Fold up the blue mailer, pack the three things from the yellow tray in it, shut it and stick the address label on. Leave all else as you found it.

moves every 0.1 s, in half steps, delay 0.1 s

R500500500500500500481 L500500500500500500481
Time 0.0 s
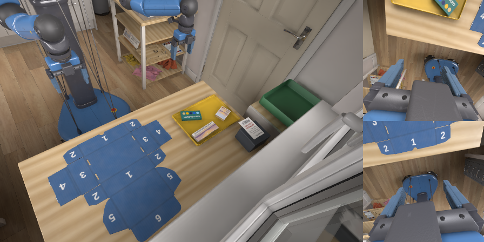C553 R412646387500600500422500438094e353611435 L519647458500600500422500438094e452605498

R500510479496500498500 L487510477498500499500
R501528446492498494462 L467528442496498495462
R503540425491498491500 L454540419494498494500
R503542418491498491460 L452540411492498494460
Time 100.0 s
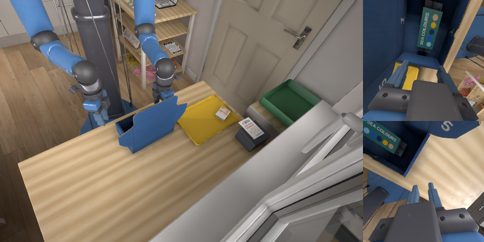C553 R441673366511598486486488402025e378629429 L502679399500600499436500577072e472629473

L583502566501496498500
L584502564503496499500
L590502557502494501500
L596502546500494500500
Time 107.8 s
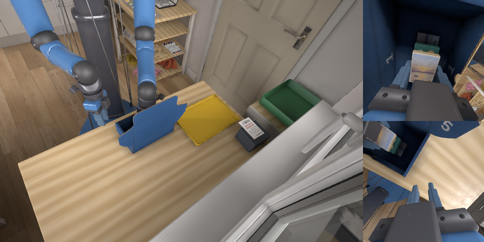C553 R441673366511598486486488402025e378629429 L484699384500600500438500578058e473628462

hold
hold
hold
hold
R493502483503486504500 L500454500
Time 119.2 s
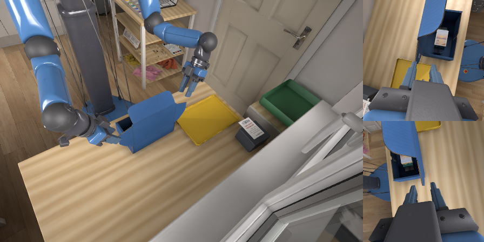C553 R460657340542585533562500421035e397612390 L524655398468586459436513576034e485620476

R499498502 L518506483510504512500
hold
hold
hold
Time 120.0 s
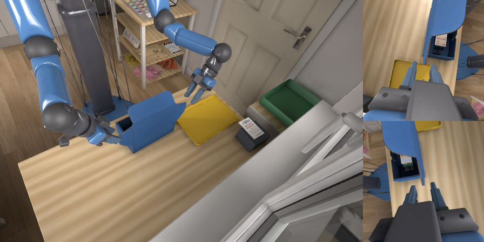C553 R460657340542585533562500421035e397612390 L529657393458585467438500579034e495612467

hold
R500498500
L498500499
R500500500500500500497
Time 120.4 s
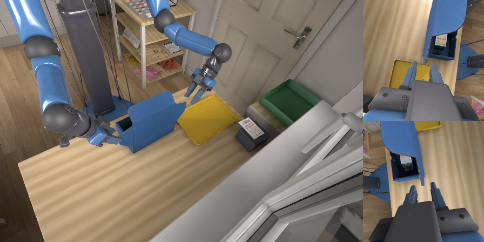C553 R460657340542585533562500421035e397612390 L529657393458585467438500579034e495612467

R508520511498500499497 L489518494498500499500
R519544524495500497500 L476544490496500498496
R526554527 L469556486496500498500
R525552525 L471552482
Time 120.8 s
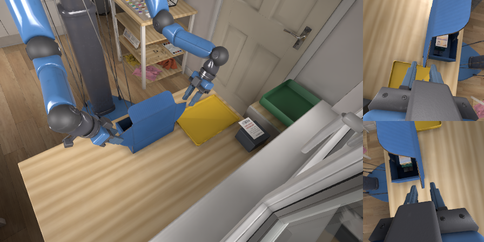C553 R463662342542585531562498421032e397613393 L527662392459585466438501579034e493613467

R518534514 L482534486
R507514504 L494514494
hold
R500498500501500498468 L499498502500500500470
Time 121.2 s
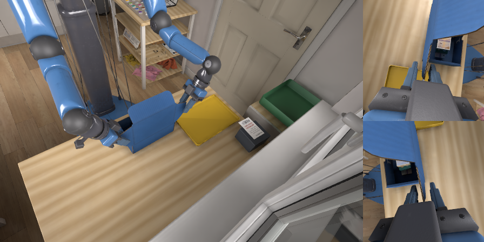C553 R467670345543585531562498421032e398614394 L523670389459585465438502579030e491614467

R499498502
hold
L500500500
hold
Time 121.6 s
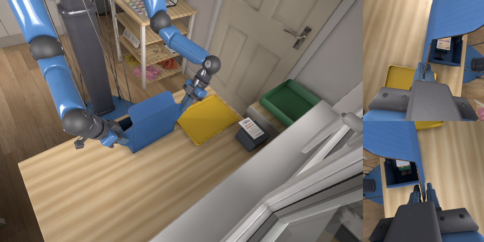C553 R467670346543585531562498421011e398614394 L522670389459585465438502579006e491614467

hold
R500500500 L500500500498498499500
R498500504498510499500 L498500504498488499500
R494500508496526498500 L494500508496474498500
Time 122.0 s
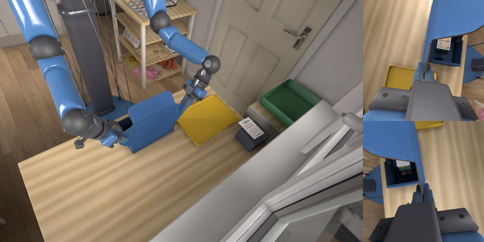C553 R466670346544584530559497419007e397615395 L522670390461585464435503576006e490615468

R491502513497534496500 L490500511496466498500
R492502516497536496500 L487502511496464498500
R493502514497536496500 L488502510496464498500
R495502513499536497500 L486502509496464500500
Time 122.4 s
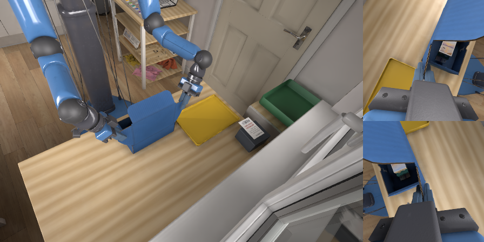C553 R465670348552584517539494408007e392620404 L520670392472584453420505559006e483620475

R495502513499536497500 L487502507496464500500
R497502514498536495500 L487502507496464500500
R497502514498536495500 L486502506496464500500
R499502515500536496500 L486502506496464500500
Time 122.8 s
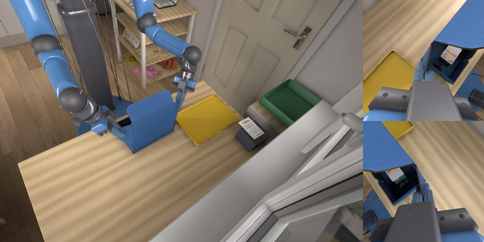C553 R464670351557582500512492401007e386625415 L518670393486582444406507534006e474625484

R499502515500536496500 L486502504496464500500
R499504515500536496500 L486502501494464499500
R501502514498534495500 L486502501494466499500
R501504514498534495500 L486504501495466502500
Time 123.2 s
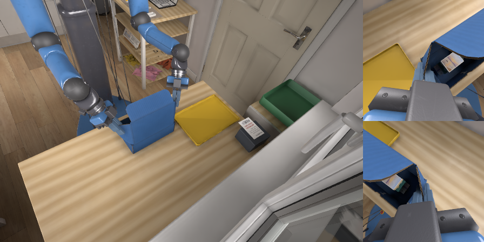C553 R463671354558579482480492402007e379628427 L514671394504579439400508504006e463628494

R503504515501534494500 L486502501495464502500
R503504515501534494500 L487504500495464502500
R504504514501534494500 L488504498495466502500
R504504514501534494500 L487504500495466502500
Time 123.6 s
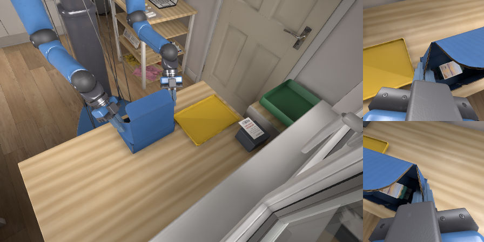C553 R464671357555576466455494411007e375629433 L512671395520576439403506476006e459629499

R505504512501534494500 L488504498495464502500
R507504513501534494500 L488504498495464502500
R508504511501536494500 L487504495494466503500
R508504511503534495500 L487502495494466503500
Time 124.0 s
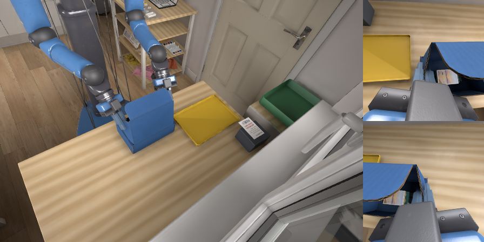C553 R465672360549574454434497425007e373629435 L509672394533574442411504454006e457629501

R508504511502532492500 L489502494492466503500
R506504510498530490500 L490504497488470501500
R501510512491520486500 L489510503483480493500
R493516514480506483500 L489516512477492483500
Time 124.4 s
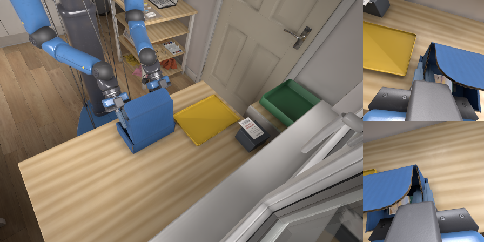C553 R466673362543568440418502443007e371629436 L506673394548568445426498433006e456629503

R485520515475500480500 L489520517475500480500
R485522515473498479500 L489520517474502477500
R486522513474498482500 L492520516475502478500
R490522511475500482500 L494520511476500481500
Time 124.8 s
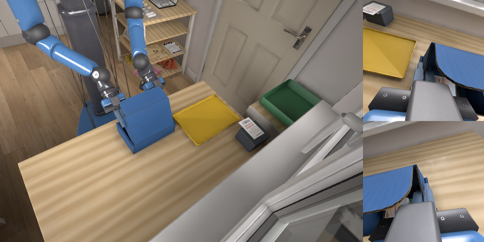C553 R464676365551549430419502442007e365629440 L504677397557549434425498434006e454629511

R492522507477500483500 L495520509478500482500
R494522508480498483500 L494518508480500483500
R492522507481498485500 L496518507482500483500
R494516506486498488500 L495514504484500487500
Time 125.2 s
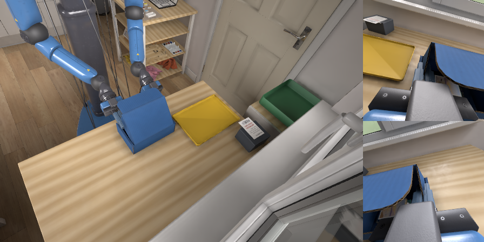C553 R462681367557528423420502441006e362628440 L503681399561529427424497435006e454628513

R498508504 L497506501492500494500
hold
hold
R500502500500500500514
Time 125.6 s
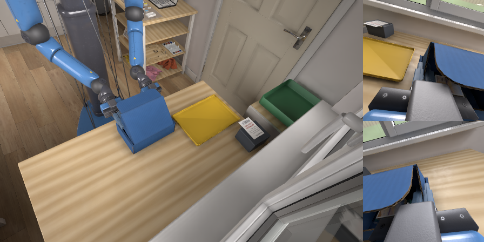C553 R462682368559523422420502440006e363629440 L502682399562523425423497436006e455629511

L500498500500500500500
hold
hold
R496496503
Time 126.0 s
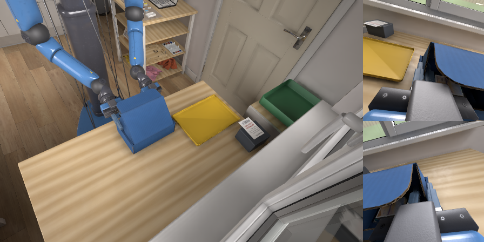C553 R462682368559523423420502440020e364629440 L502682399562523425423497436006e455629512

R475486530501500503500
R450476555501500507500
R446470542500496518500
R456466511500492530500
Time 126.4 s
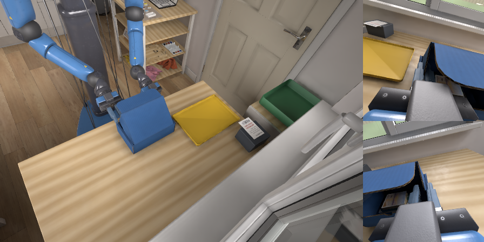C553 R455679375558526423420499440020e355627442 L502682399562523425423497436006e455629512

R465466493500490534500
R472468490499488531503 L501500498
R478470491499488531500
R484470492499486531508
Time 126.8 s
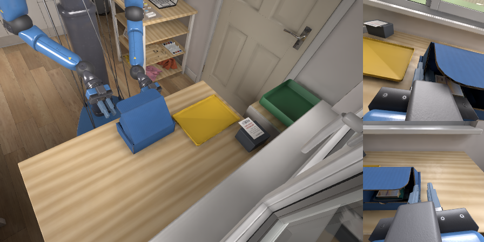C553 R447672374556540428428481433020e345624448 L502682399562523425423497436006e455629512

R490470493499480531500
R497472494499478531508
R506472497498476529500
R513472498499472527507
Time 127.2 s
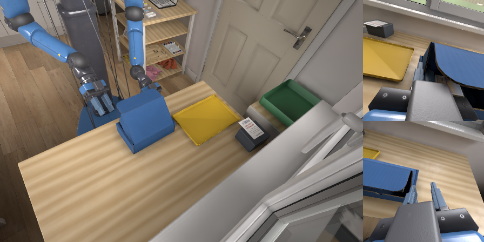C553 R445665373555553435445465424036e345624452 L502682399562523425423497436006e455629511

R514474499500472525500
R516474499500472525508
R516474499500470525500
R518474500499470524505
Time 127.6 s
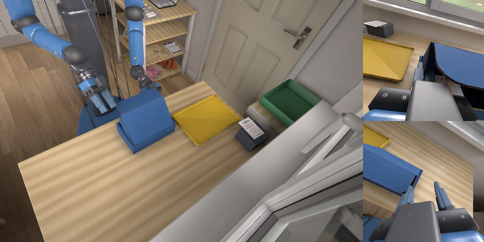C553 R449659373557564448470457415051e351625452 L502682399562523425423497436006e455629511

R519476503499472524500
R518480505500474525504
R521482507499474527500
R526486511499474527500
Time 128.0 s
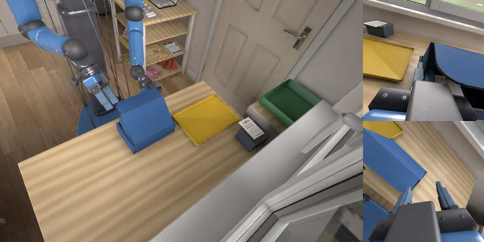C553 R453654373554574460497454411060e359627447 L502682399562523425423497436006e455629512

R529492518499476527500
R534500525498476529500
R536504530498478530500
R538504531498478530500
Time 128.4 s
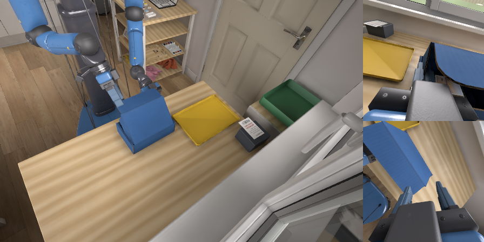C553 R460653378543584468524455414060e369629438 L502682399562523425423497436006e455629512

R538506531498478529500
R538506531498478529500
R540510530497478528500
R541518529498480526500
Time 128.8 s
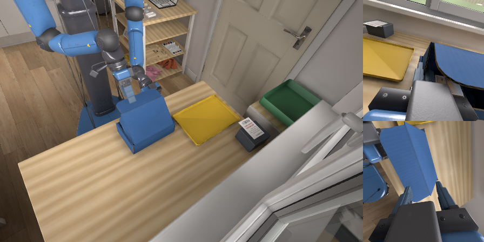C553 R468654385529592472548461421060e381628432 L502682399562523425423497436006e455629512

R538530522500486518500
R530538511 L501500498500500500514
R519530503
R508514502
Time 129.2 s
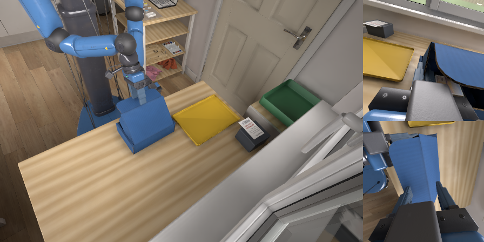C553 R476662389521594473558466426060e391627430 L502682399562523425423497436006e455629511

hold
L500498500
L486490522503500499500
R500502500 L463478557505502498500
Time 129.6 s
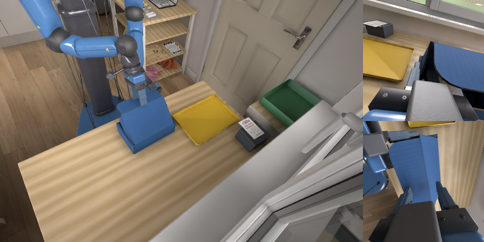C553 R476662389521594473558466426060e391627430 L502682400562523425423497436020e454629511

L470474570515504497500
L501476557526506493500
L523478542531508492500
L530480534531508492500
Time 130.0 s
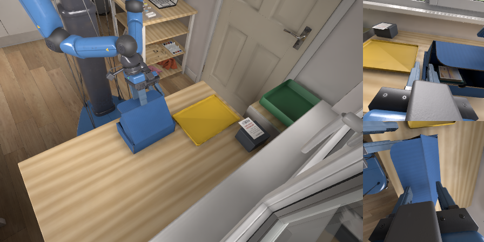C553 R476662389521594473558466426060e391627430 L499677413560532427421509439020e453626526

L528482528531508494500
L526484523529508493500
L526484516529510493507
L528490508530514491500
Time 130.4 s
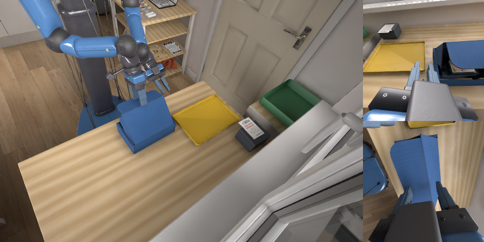C553 R476662389521594473558466426060e390627430 L505673418557545431418526449020e447624531

L530494495530518491515
L531498480529522493500
L529502466529524493509
L530506457526526493500
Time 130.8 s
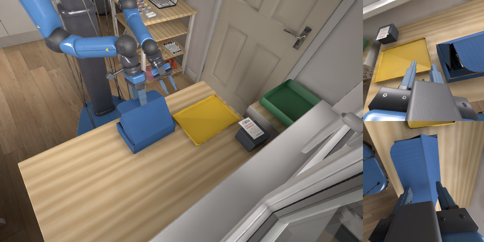C553 R476662389521594473558466426060e390627430 L512672416551556435414540468042e444625526

L530510452526526493509
L530510452526526493500
L530510452526528493509
L530508452526528493500
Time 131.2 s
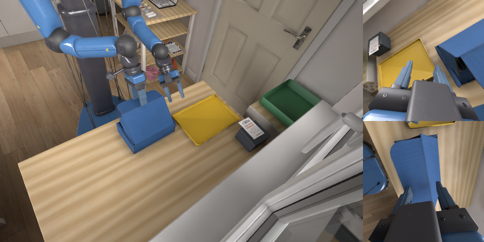C553 R476662389521594473558466426060e390627430 L519674404540568438413549498062e453629508

L530508452525526495509
L530510452525526495500
L531508453526526493509
L531508453526526493500
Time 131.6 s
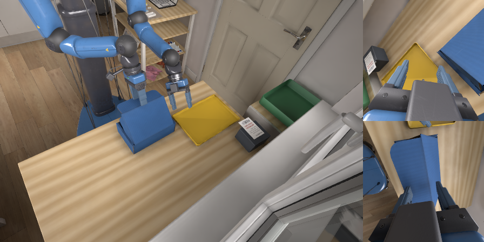C553 R476662389521594473558466426060e390627430 L525676395532577444417551522078e461629496

L531508453525526495509
L529508454525526495500
L525508452526526493505
L507514445524526492500
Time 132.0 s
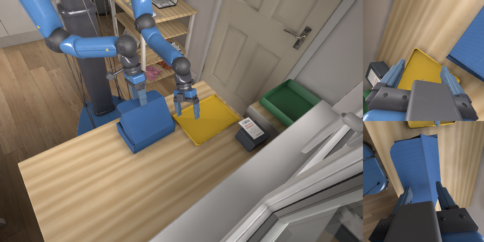C553 R476662389521594473558466426060e390627430 L532678385525586455426547548094e472624480

L484518437523524494500
L456524434522520493500
L436526432517516493500
L437528448514510496500
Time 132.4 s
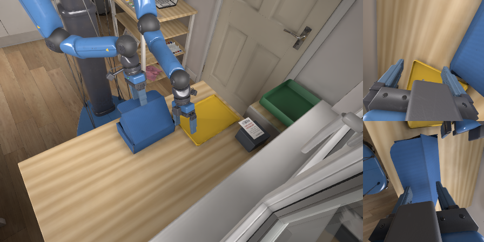C553 R476662389521594473558466426060e390627430 L526683370522591466438540568094e478616462

L452528468509506496500
L473520486504504497500
L491508495
hold
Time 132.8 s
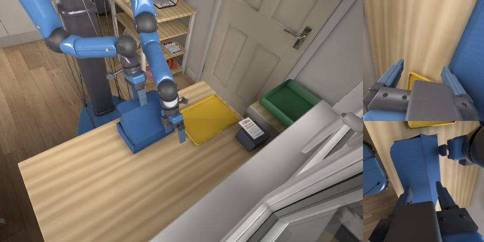C553 R476662389521594473558466426060e391627430 L518688364523593471443538573094e476611453

hold
hold
hold
L501498503
hold
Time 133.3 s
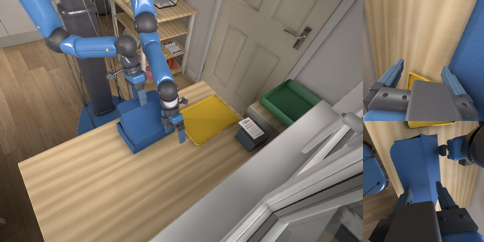C553 R476662389521594473558466426060e390627430 L518688364523593470443538573094e476611453

hold
hold
R504508502
R506518501
R509522500
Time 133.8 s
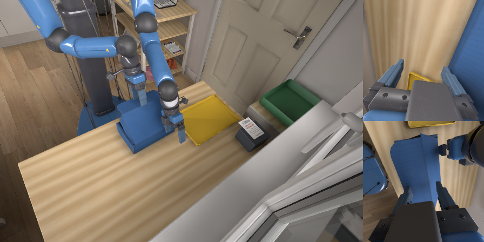C553 R476663389521594473558466426060e391627430 L518688364523593470443538573094e476611453

R509524500498500499495
R504524500
R502524501497500496492
R500524500494500494500
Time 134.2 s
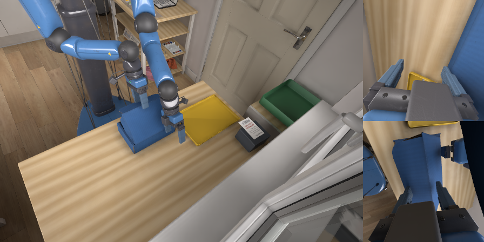C553 R478668389521594473558466426056e391627430 L518688364523593470443538573094e476611453

R500526500490500493500 L500500500
R501526498489500492500
R502526496488500489500
R503526495486500488500
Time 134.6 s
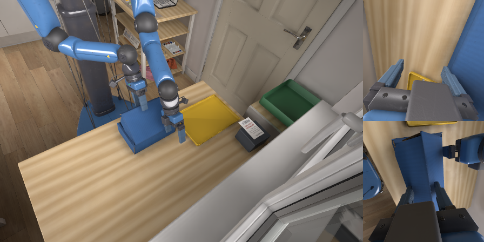C553 R478674389527590466556457429052e385628432 L518688364523593470443538573094e476611453

R502526496487500491500
R504524497487500491500
R505524496489500492500
R501524498490500493500
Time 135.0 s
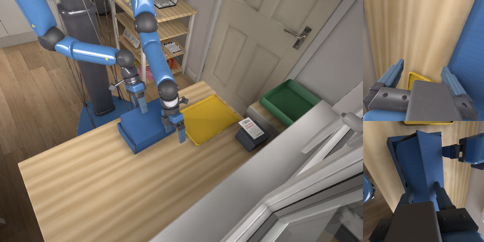C553 R478678389532585459552448433053e382628434 L518688364523593470443538573094e476611453

R500522500492498494500
R500516500496498495500
hold
hold
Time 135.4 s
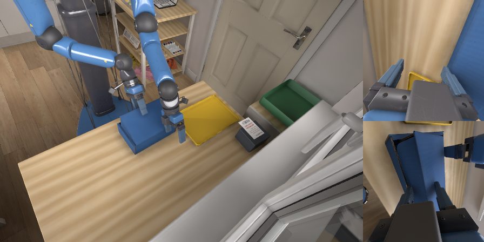C553 R478682390537581454550442436053e379629435 L518688364523593470443538573094e476611453

hold
R501506498511502510500
R500508500524502519500 L500500500
R499510502529500522503
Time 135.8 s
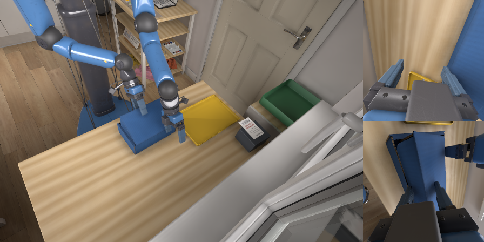C553 R478683390532585458553447433052e383628433 L518688364523593470443538573094e476611453

R501510503529498522500 L504496502
R500510504529500522500 L516468508
R497508505529500522500 L530440520
R497512505527500521500 L524448544
